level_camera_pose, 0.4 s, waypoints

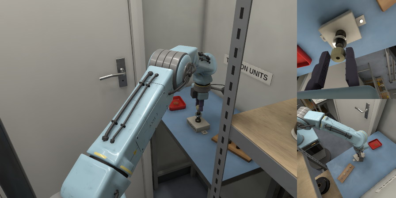R 199 503 802, 0 100 0, 12 0 -99, 31. Camera 609, -2 49 87, 100 5 0
R550626451500600500512500401031

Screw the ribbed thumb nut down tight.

R550626451499600500530501405000
